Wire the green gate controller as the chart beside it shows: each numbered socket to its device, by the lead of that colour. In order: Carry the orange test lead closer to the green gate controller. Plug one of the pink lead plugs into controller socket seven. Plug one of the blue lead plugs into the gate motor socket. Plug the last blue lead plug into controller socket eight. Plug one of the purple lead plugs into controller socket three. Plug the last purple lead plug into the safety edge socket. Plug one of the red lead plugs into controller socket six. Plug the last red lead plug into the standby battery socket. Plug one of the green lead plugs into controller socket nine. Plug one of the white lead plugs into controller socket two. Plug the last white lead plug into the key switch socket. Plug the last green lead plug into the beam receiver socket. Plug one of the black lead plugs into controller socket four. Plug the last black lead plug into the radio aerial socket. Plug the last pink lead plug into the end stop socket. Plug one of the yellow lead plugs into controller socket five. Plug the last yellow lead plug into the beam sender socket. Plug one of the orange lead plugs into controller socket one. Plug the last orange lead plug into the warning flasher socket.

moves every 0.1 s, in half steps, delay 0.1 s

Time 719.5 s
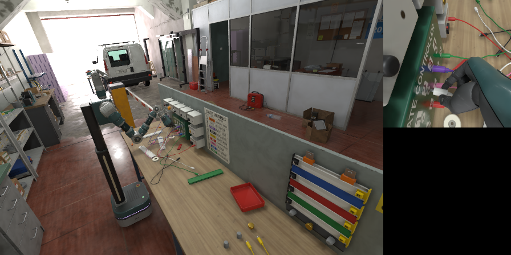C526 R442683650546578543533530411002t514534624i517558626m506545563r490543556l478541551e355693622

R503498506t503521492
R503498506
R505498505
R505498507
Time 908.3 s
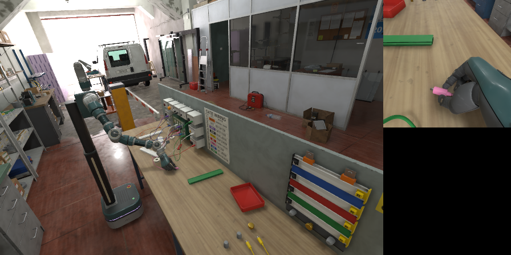C526 R447722538559580504504502400003t515534625i516560627m506543574r490540566l479539560e340653563

R496502503t501506498i501492497m500500499r500500499l500500499
Rt501511496i502488495m500500497r500500497l501500497
Rt501512496
Ri502488496m500500497r500500497l501501497
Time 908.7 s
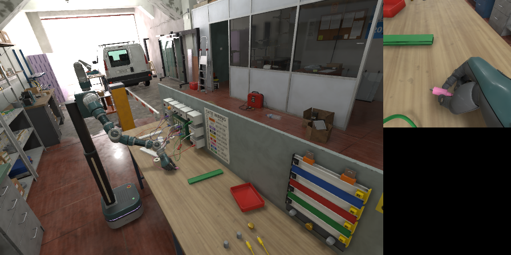C526 R448722538559580505505502400002t515534624i516559626m506543572r490540564l479539558e340654563

Ri501488496m500500497r500500497l501500497
Rm500500497l500500498
Rt501511497m500500497r500500497l500500498
R494488501t502517494i503483493m500500497r500501497l500500498
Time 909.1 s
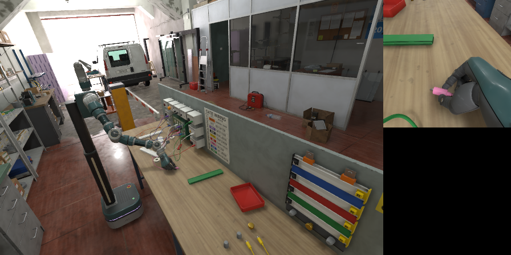C526 R448722538559580505505502400001t515534624i516559626m506544569r490540561l479539555e340654563

R492464501t502520493i503480492m500500497l500501498
R487432506497502496500t502517494i503483494m500500497r500501498l500501498
R478410516495504493500t502511497i502489497m500500497r500501498e469482451
R474398527492506487500t502510497i502490497l500501498
